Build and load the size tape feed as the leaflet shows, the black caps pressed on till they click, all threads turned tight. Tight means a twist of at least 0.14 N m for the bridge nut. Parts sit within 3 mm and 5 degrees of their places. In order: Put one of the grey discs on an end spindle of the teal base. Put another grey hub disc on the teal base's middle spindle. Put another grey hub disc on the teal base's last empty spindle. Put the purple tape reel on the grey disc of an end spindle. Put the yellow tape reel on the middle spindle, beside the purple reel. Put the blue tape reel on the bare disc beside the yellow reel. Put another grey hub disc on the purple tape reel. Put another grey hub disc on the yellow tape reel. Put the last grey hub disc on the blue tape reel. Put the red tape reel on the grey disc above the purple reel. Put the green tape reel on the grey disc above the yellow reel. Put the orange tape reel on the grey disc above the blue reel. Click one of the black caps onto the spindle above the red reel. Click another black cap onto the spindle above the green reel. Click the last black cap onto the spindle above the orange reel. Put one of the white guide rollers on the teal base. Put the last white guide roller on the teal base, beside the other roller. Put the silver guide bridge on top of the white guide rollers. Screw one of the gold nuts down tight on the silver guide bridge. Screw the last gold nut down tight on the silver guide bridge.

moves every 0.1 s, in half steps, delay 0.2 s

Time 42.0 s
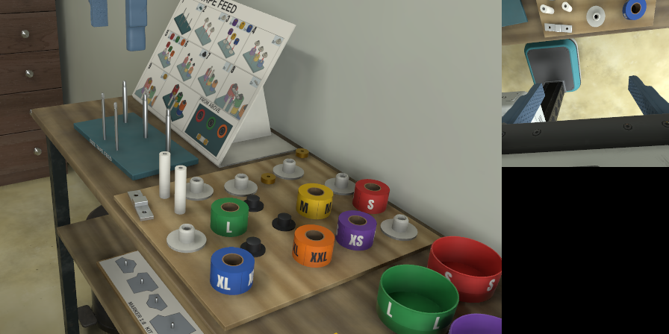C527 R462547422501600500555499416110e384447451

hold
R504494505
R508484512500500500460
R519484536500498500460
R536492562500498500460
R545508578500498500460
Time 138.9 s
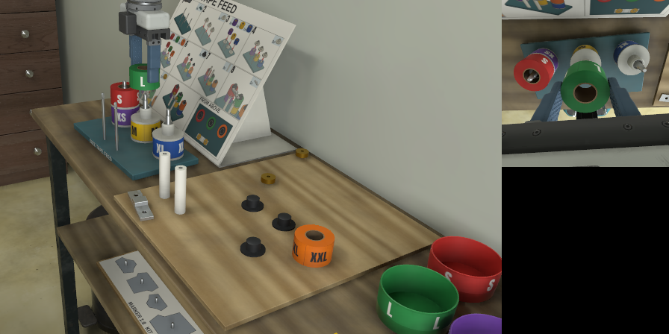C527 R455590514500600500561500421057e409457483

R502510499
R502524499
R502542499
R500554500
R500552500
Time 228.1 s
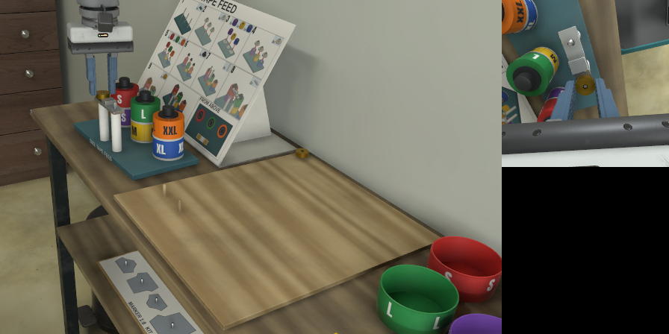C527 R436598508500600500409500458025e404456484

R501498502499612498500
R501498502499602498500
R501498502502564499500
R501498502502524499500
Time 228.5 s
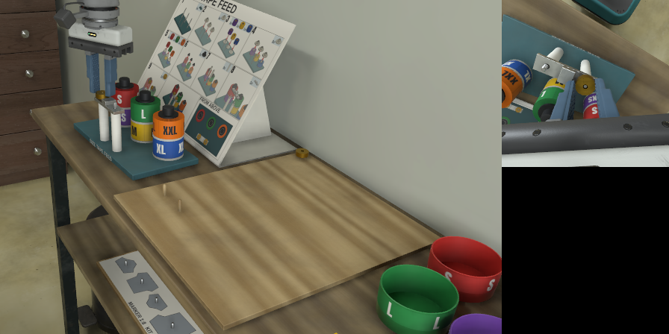C527 R436598508500600500412500548025e404456484

hold
hold
R498500501500482500507
R498500501500460500500
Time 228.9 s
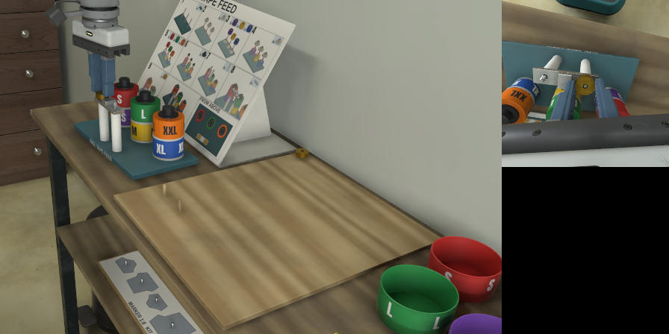C527 R436598508500600500423500564025e404456483

R498500501500430500500
R500500500500406500500
R500500500501394502500
R500500500501392502500
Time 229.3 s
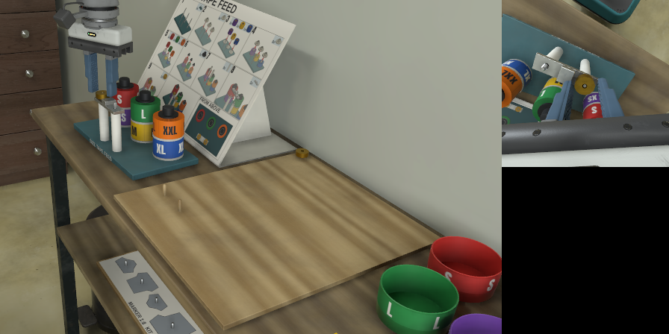C527 R436598508500600500408500539032e404455484

R500500500502392501500
R499500498502390499500
R499500498500390500500
R500498500500392500500
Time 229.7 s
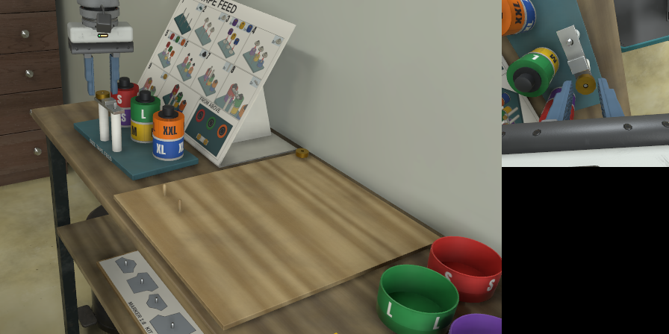C527 R436598508500600501412500452032e404456484

R500500500501392502500
R500500500501392502500
R500500500500392500500
R500500500500390500500
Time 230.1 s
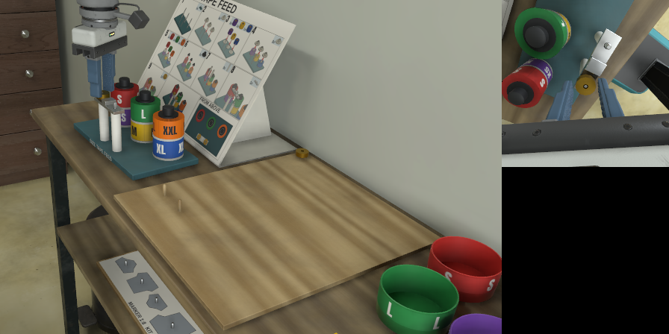C527 R436598508500600500476500403032e404456484

R500500500500390500500
R500498500501392502500
R500498500501392502500
R500500500502392499500
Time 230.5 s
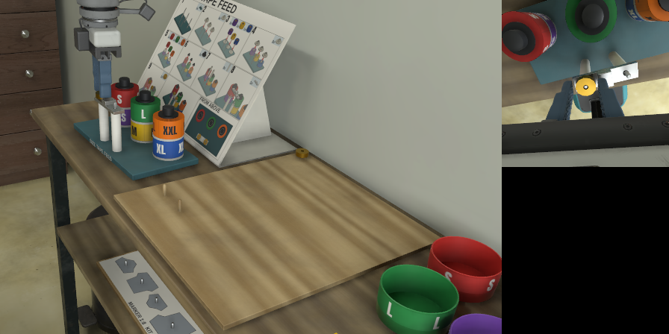C527 R436598508500600500555500416032e404456484

R500500500502392499500
R500500500500390500500
R500500500500390500500
R500500500501392502500
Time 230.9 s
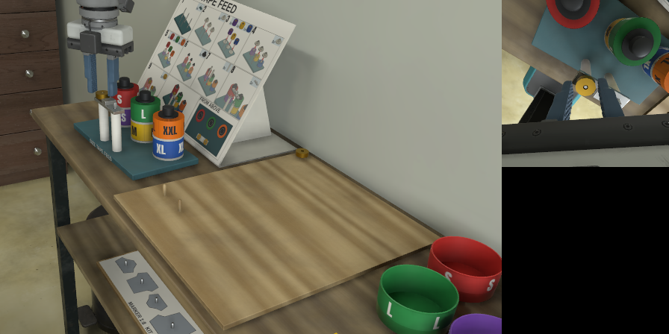C527 R436598508500600500598500482032e404456484

R499500498501392502500
R500500500500392500500
R500500500502392499500
R500498500502406499491
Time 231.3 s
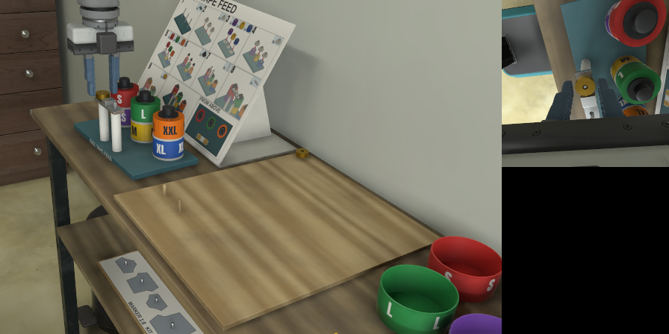C527 R436598508500600500580500560032e404456484

R500498500500482500500
R500500500498564501500
R500500500500600500500
R500500500499604498500
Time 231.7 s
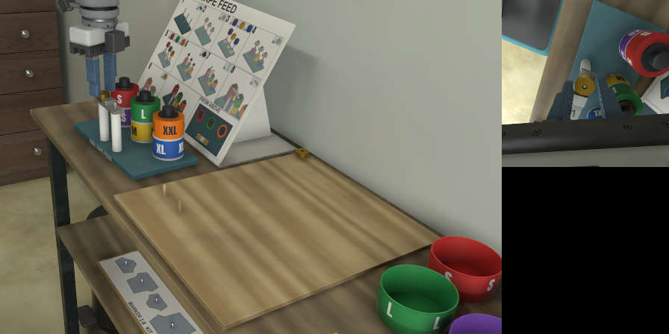C527 R436598508500600500548500588031e404455484

R500500500499604498500
R500500500500604500500
R500500500500602500500
R500500500498602501500
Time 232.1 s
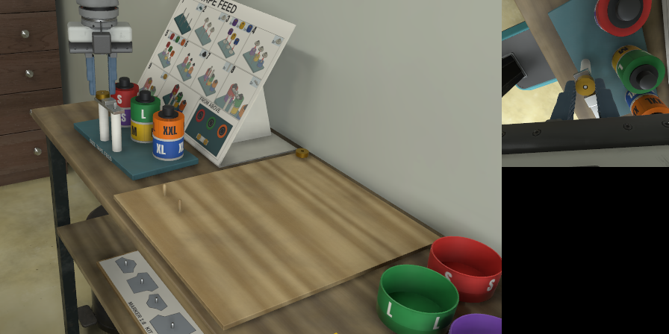C527 R436598508500600500598500521025e404455484

R500500500498602501500
R500500500500602500500
R500500500499602498500
R498500501499604498500
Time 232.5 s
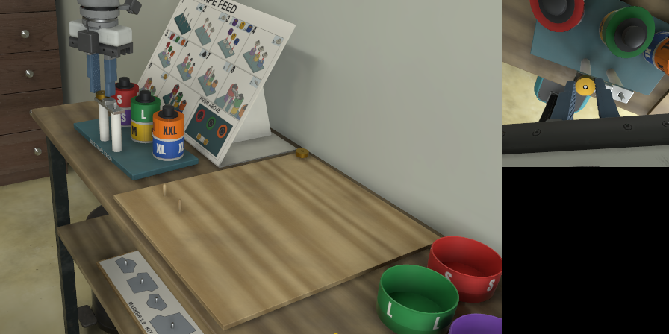C527 R436598508500600500585500447025e404456484

R498500501500604500500
R498500501500602500500
R498500501500602500500
R498500501500598500500
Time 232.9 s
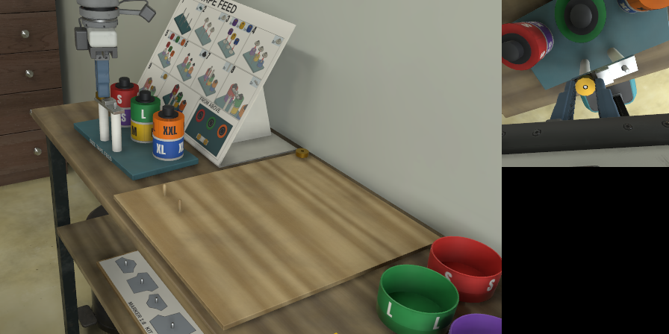C527 R436598508500600500524500403025e404456484

R499500502500574500500
R499500502500548500504
R501502502500524500500
R500504500
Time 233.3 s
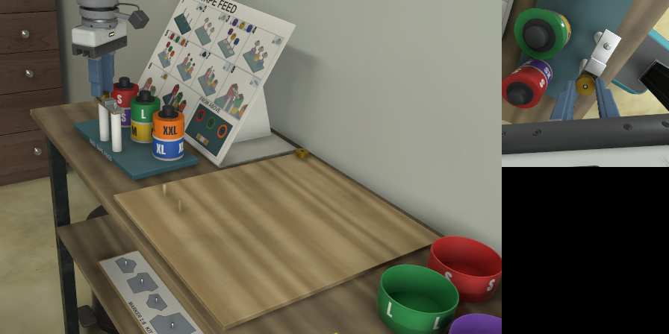C527 R436598508500600500462500407026e404456484

R500506500
R500508500
hold
hold
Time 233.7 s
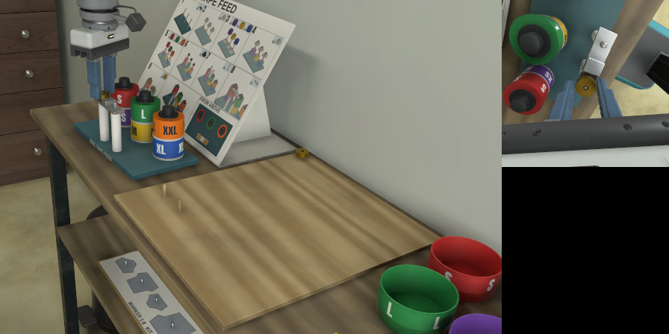C527 R436599508500600500456500410029e405456484

R499498498500500500483
hold
R500500500
hold
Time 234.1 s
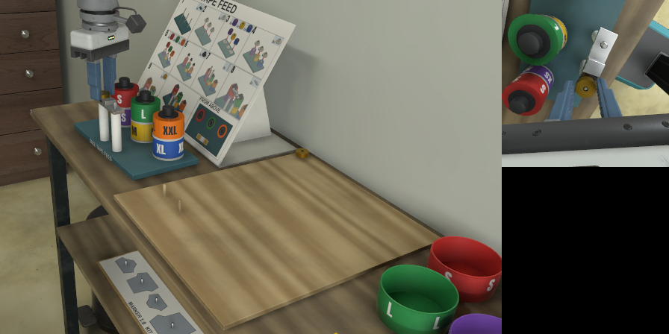C527 R436599508500600500456500410029e406456485

hold
hold
R501500502500506500500
R501500502500530500500
R501500502500556500500
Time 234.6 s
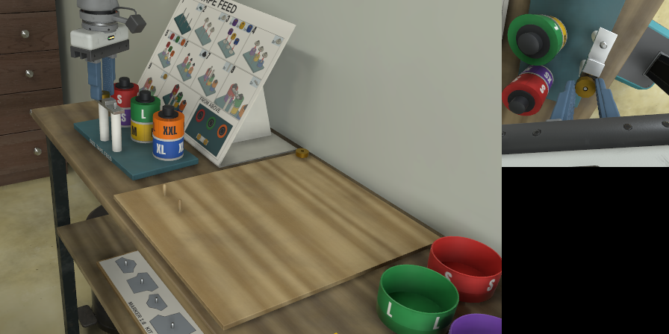C527 R436599508500600500456500410025e406456485

R501500502500568500500
R501500502500566500500
R501500502500542500500
hold
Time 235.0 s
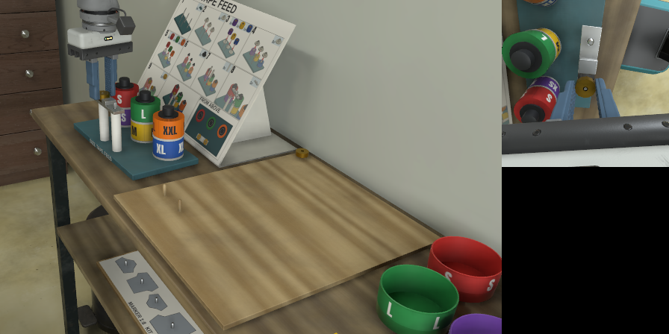C527 R436599508500600500429500429025e406456485

hold
R500500500500502500514
hold
hold
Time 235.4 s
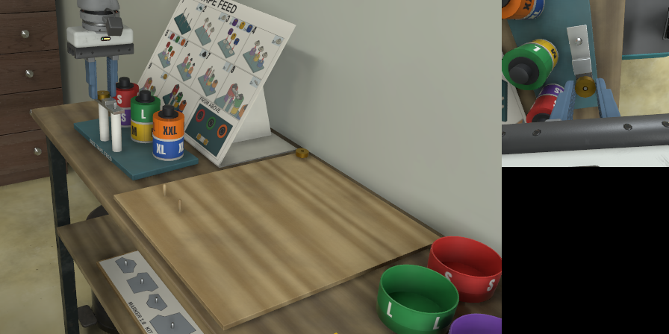C527 R436599508499600500418499443026e406456485

hold
hold
hold
hold
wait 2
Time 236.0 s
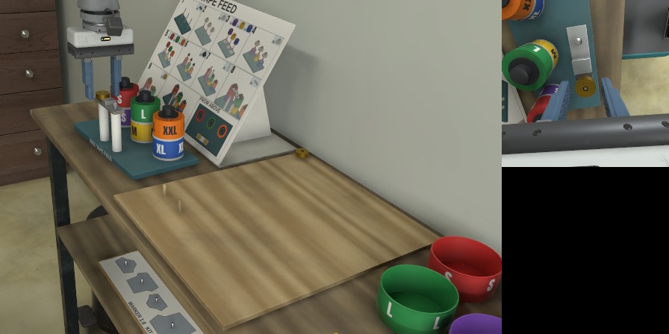C527 R436599508499600500417499444040e406456485

R500502500
hold
R500500500
hold
R500496500
R502482499502498499500
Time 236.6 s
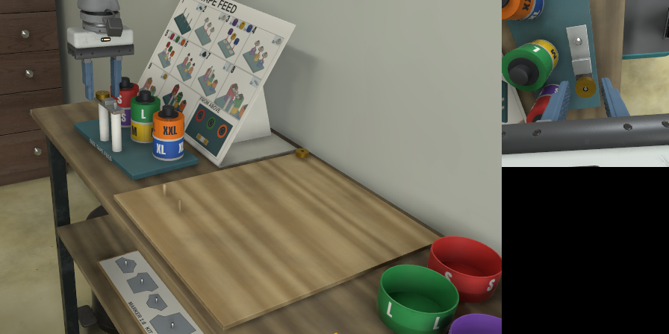C527 R436600508499600500417499444040e406457485

R506468498502492499500
R524462489504480499500
R547464482506468498503
R564474477506462498500
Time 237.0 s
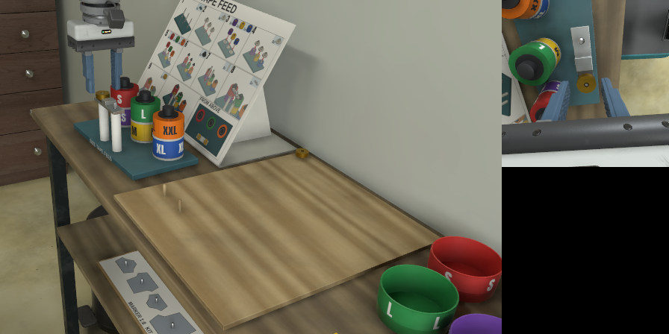C527 R437595508500600501420501440040e403455482

R568486475505460496500
R570496475505462496500
R570500475505462496500
R571500472507462494500
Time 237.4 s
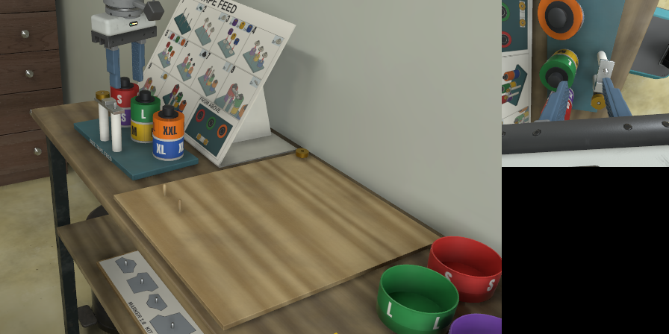C527 R450590503501600506440505420043e404454476

R569500473507462494500
R569500473505462494500
R570500475505460494500
R570500475504460493500
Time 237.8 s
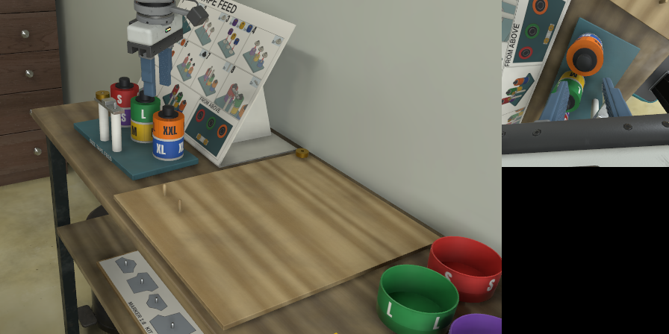C527 R466590496502599511465511407043e412456472

R569500473506462492500
R569500473506462492500
R570500475504462493500
R570500475503462491500
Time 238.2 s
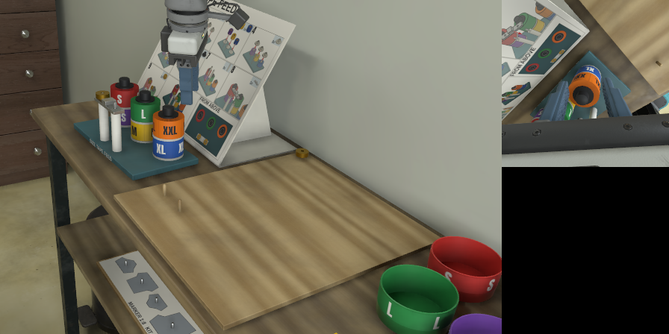C527 R481590491504599515494516401043e421460469

R570500475503462491500
R572500474505464490500
R572500476505464490500
R571500481503462489500
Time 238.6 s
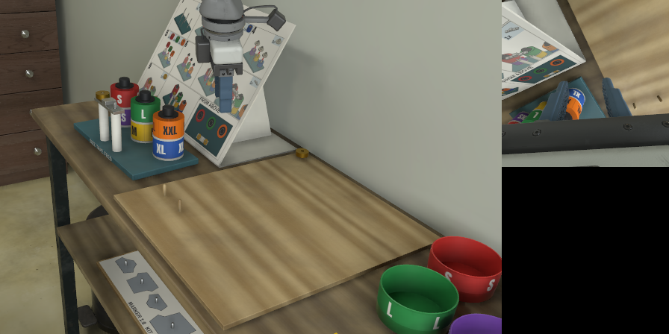C527 R494590485505598519520517404043e429465465

R571500487503462489500
R571500501505464488500
R570500517505464488500
R559506537505464488500
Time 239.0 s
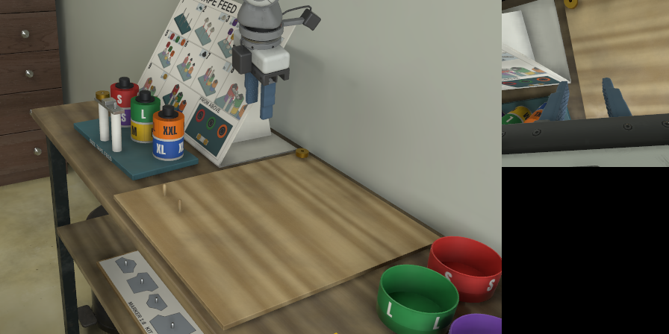C527 R512590481506597524551517416043e437472462

R549514552504464486500
R541528554502464487500
R536540550502464487500
R530550545504464486500
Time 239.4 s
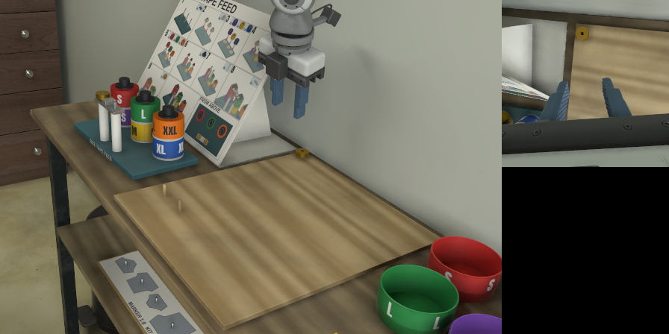C527 R525592489508596529573514434043e445480464

R527556540504464486500
R526560536504464484500
R524558532504466484500
R518546524503474489500
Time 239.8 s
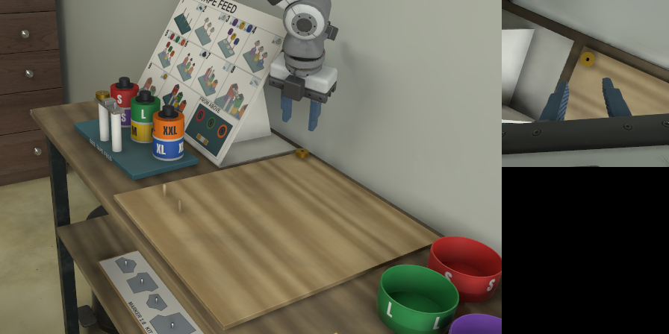C527 R531604499509594533590507457043e453491469

R512530517502482491500
R505514509
hold
hold
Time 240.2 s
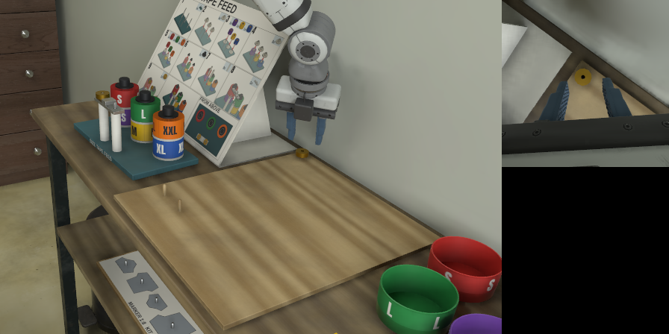C527 R535613504510593536596500474043e458500471

hold
R498510509
R496524516
R497534511
R499536502500500500475
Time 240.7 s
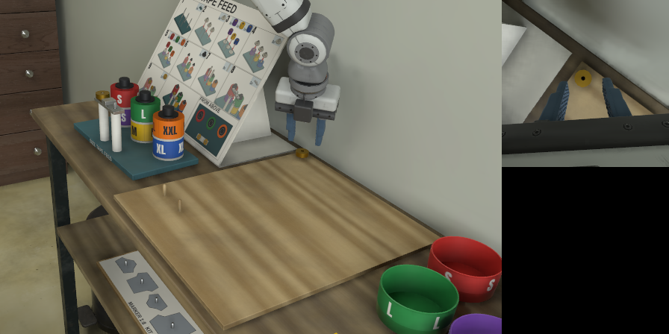C527 R535613505510593536596500473043e458501472

R500524500
R500510500
hold
hold
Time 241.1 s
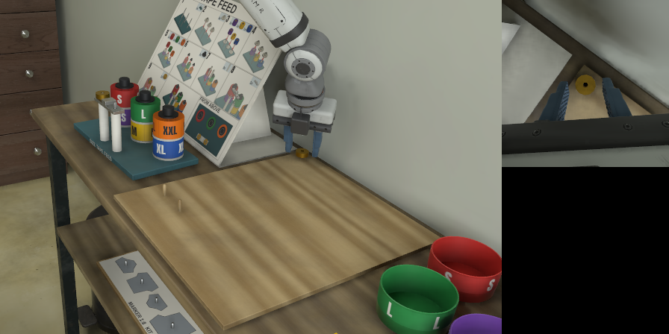C527 R535620506510593536596500473042e460505473

hold
hold
hold
R500488494500498500500
R497474484500496500500
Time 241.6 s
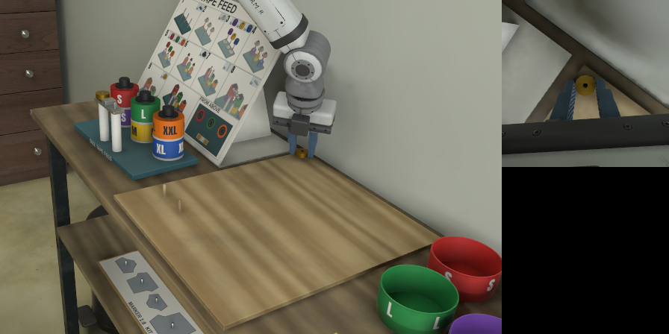C527 R535621506510593536596500473026e460505473

R487460458498488501500
R472452435498480501500
R454442430498476501500
R437438437496474501500
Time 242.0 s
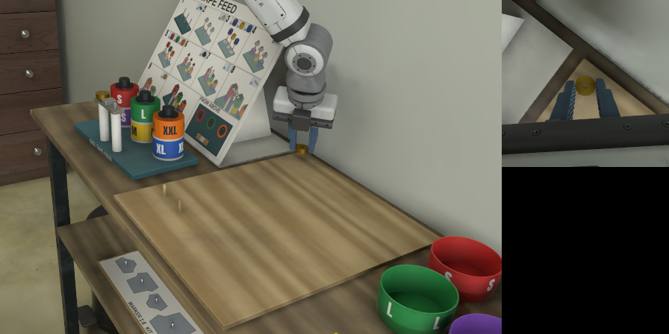C527 R534616502509593535597499478026e459501470

R430436442496474501500
R428438442498474501500
R423440446499474502500
R414444457499474502500
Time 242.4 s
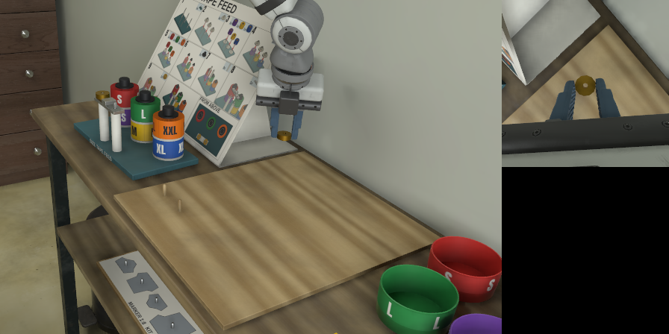C527 R521603488502594535600499496026e451487463

R405454476498474501500
R398464493499474502500
R393478513499474502500
R394490528501474502500
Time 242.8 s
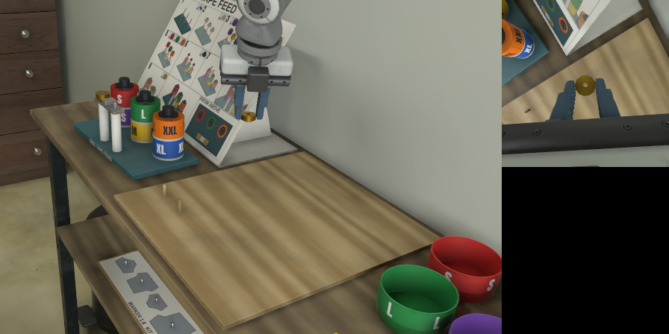C527 R503591479496594533599499515026e438472458

R394498536501472502500
R394500536503474503500
R394500538503474503500
R396502537502474501500
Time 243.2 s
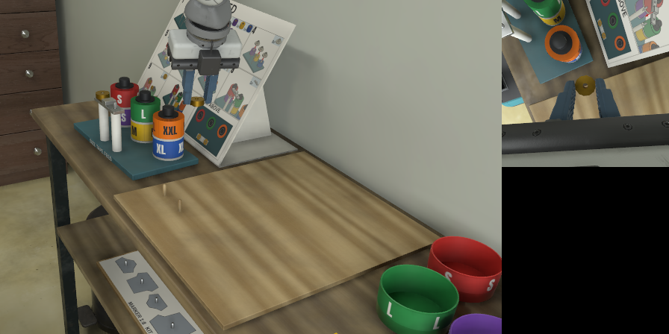C527 R483589483490594532595500532026e427463461

R402506536502476501500
R413510530502480501500
R430510523502482501500
R445510519502486501500
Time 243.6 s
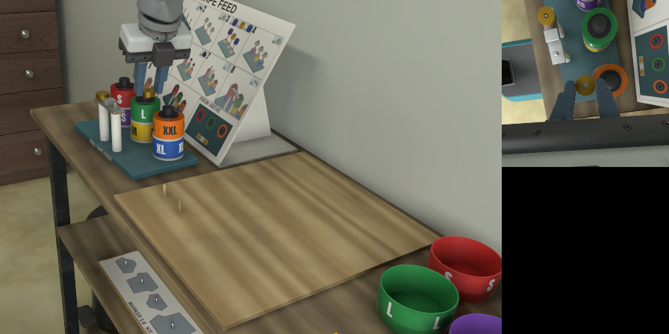C527 R458590492482594530586500552026e418458465

R464508513502492501500
R477506507501494502500
R490502503
hold
